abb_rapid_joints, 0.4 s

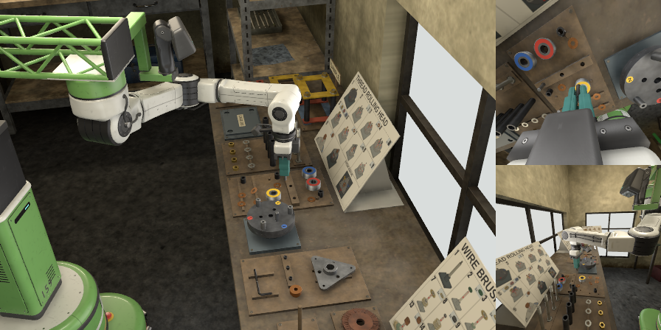R joints -79 75 88 91 -75 -92 -11, 752 260 916, 0 1 -100, 0 -100 -1, 8. Torso joints 429. Base. Camera 944 -1155 1962, -17 80 -58, 98 18 -5
MoveAbsJ [-79.5,75.3,87.7,90.6,-74.8,-92.2,-10.5], vmax, fine, tool0;
g_MoveTo 8.4;
Set_torso [428.7];
Set_base [0.0,0.0,0.0];

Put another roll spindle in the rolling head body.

MoveAbsJ [-76.9,73.9,88.2,105.1,-74.7,-95.9,-27.2], vmax, fine, tool0;
g_MoveTo 0.4;
Set_base [0.1,0.0,0.0];
